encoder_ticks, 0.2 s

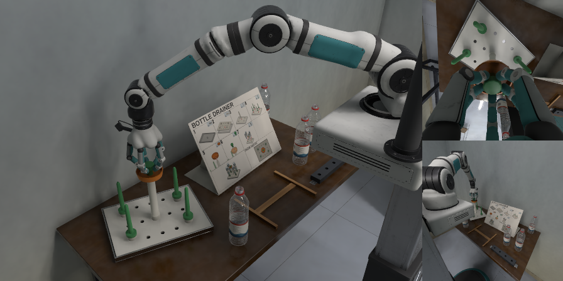R joints -40 65 58 0 57 168, 596 449 253, 0 0 -100, -62 -78 0, 32, tips 0 -23 147, 22 -6 147, 13 20 147, -15 19 147, -23 -8 146. Torso joints 964. Base. Camera -256 1028 997, 59 -60 -54, -72 -69 -2
1595,2789,2707,2049,2697,3964,32,0,-23,147,22,-6,147,13,20,147,-15,19,147,-23,-8,146,964,0,0,2048

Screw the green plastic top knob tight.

1595,2790,2706,2049,2698,3953,32,0,-24,147,22,-6,146,14,20,147,-14,20,146,-23,-8,146,964,0,0,2048
